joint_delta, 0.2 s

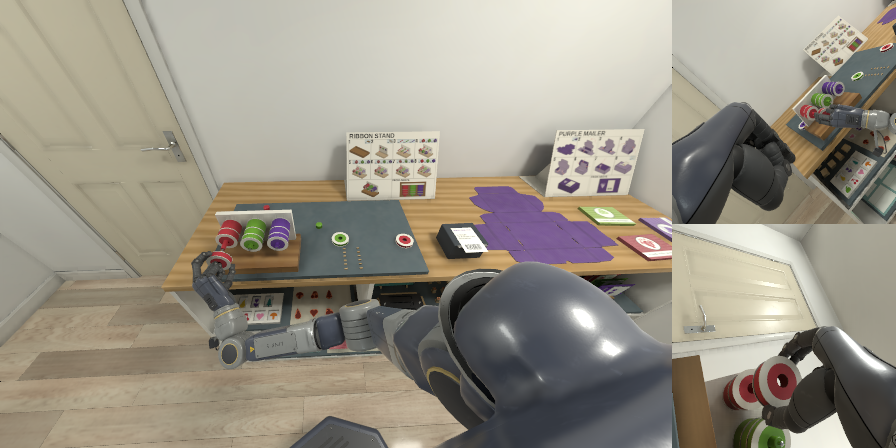R joints -5 36 -72 54 -88 -74 68, 614 20 125, 87 -50 0, 36 62 70, 56, tips 16 11 124, 24 83 125, 6 82 125, -10 42 56, -22 42 51. L joints 69 66 -28 87 104 -103 -38, 438 345 348, 24 -35 -91, -52 74 -42, 0, tips 21 -44 80, 18 -47 124, 6 -44 74, -10 -40 66, -22 -39 60. Torso joints 585. Base. Head -33 42. Camera 104 -42 633, 62 -40 -67, -54 -84 0

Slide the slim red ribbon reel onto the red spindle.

R481518506455501498532485t501522497i499489499m500489498r500500501l500500500 L500500500501500500501500t500499501i499499500m500500500r500500500l500500500 B500500500
